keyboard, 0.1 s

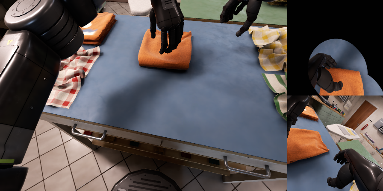R 280 250 439, -3 100 8, -36 -9 93, 59, tips 15 10 124, 21 84 125, 3 84 125, -13 85 122, -28 87 109. L 40 275 393, -7 98 16, -42 -18 89, 56, tips 15 -11 124, 21 -83 125, 4 -83 125, -12 -84 122, -28 -84 109. Base. Head 9 46. Camera 1239, -2 83 56, 100 3 0

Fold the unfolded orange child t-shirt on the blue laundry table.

L> d3 f3 s2 e3 x1
